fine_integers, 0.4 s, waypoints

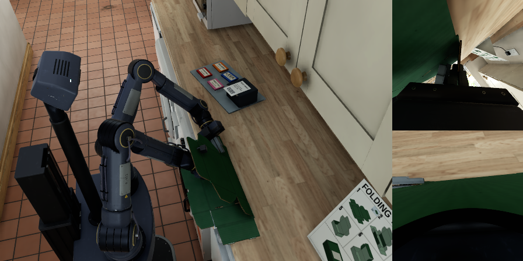R 471 53 18, 78 1 -63, 1 -100 0, 84. L 505 135 45, 22 -91 -35, 74 -8 67, 2. Base. Camera 233 -860 1164, 12 71 -69, 98 -21 -5
47058,5320,1798,-28309,-120,-13504,8360,50537,13522,4485,16999,9507,-3583,212,0,0,0

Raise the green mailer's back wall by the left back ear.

46931,5288,1101,-28397,-96,-13233,8361,51700,13505,5287,15247,12402,-5506,34,11,-6,9
